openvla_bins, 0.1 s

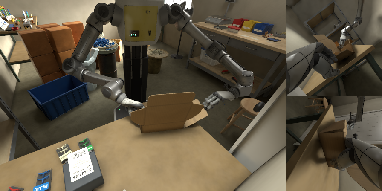R -20 146 749, 24 97 -10, 96 -23 16, 3, tips 18 47 131, 21 65 135, 6 66 135, -11 67 131. L 370 69 812, -58 75 33, 73 30 61, 27, tips 15 -29 134, 25 -72 135, 7 -72 135, -12 -72 131. Base. Camera 618, 3 -78 -63

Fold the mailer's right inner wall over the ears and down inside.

128 128 128 128 128 128 0 128 128 128 128 128 128 128 128 128 128 128 128 127 128 128 128 128 128 66 128 128 128 128 128 128 128 128 128 128 128 128 128 128 128
